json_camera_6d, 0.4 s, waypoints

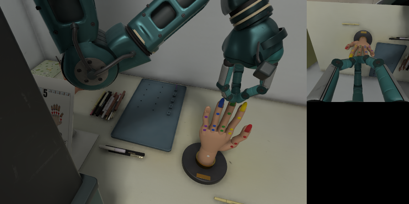R 179 -13 411, 6 75 66, -75 -40 52, 0, tips 0 -5 151, 6 3 150, -7 4 152. Base. Camera 553, 3 -74 -67
{"arm": {"position": [0.179, -0.013, 0.411], "rotation": [-0.654, 0.530, -0.540, -0.754, -0.398, 0.523], "gripper": 0.000, "thumb": [0.000, -0.005, 0.151], "index": [0.006, 0.003, 0.150], "middle": [-0.007, 0.004, 0.152]}, "base": [0.000, 0.000, 0.000]}

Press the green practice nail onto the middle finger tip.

{"arm": {"position": [0.178, -0.020, 0.408], "rotation": [-0.647, 0.529, -0.549, -0.760, -0.397, 0.514], "gripper": 0.001, "thumb": [0.000, -0.008, 0.150], "index": [0.007, 0.004, 0.150], "middle": [-0.008, 0.005, 0.152]}, "base": [0.000, 0.000, 0.000]}
